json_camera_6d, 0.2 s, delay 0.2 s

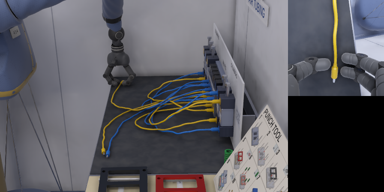R -117 -56 2174, 5 90 43, -96 -8 28, 20, tips 0 -22 159, 15 20 160, -15 20 160. Base. Camera 821, -3 -92 -40
{"arm": {"position": [-0.117, -0.056, 2.174], "rotation": [-0.287, 0.429, -0.857, -0.957, -0.085, 0.278], "gripper": 0.020, "thumb": [0.000, -0.022, 0.159], "index": [0.015, 0.020, 0.160], "middle": [-0.015, 0.020, 0.160]}, "base": [0.000, 0.000, 0.000]}

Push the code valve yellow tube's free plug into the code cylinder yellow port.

{"arm": {"position": [-0.117, -0.054, 2.175], "rotation": [-0.287, 0.430, -0.856, -0.957, -0.083, 0.279], "gripper": 0.014, "thumb": [0.000, -0.017, 0.159], "index": [0.015, 0.016, 0.160], "middle": [-0.015, 0.015, 0.160]}, "base": [0.000, 0.000, 0.000]}
